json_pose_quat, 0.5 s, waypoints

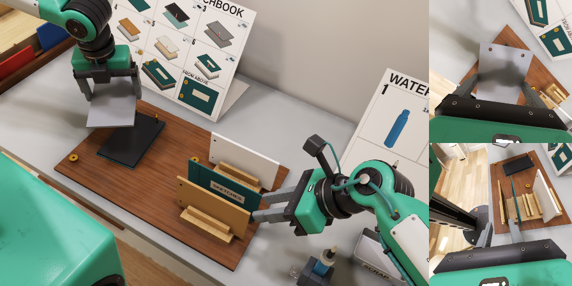R 421 -218 173, -15 69 -71, 99 10 -11, 36. L 483 205 160, 12 -3 -99, 59 -80 10, 100. Base. Camera 44 -311 771, 57 32 -76, 56 -83 7
{"right": {"position": [0.421, -0.218, 0.173], "rotation": [0.312, -0.635, -0.673, -0.216], "gripper": 0.036}, "left": {"position": [0.483, 0.205, 0.160], "rotation": [0.033, 0.948, 0.311, 0.054], "gripper": 0.100}, "base": [0.000, 0.000, 0.000]}

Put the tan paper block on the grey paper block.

{"right": {"position": [0.423, -0.226, 0.158], "rotation": [0.284, -0.628, -0.677, -0.258]}, "left": {"position": [0.485, 0.183, 0.083], "rotation": [0.001, 0.993, 0.114, 0.007], "gripper": 0.090}, "base": [0.000, 0.000, -0.001]}
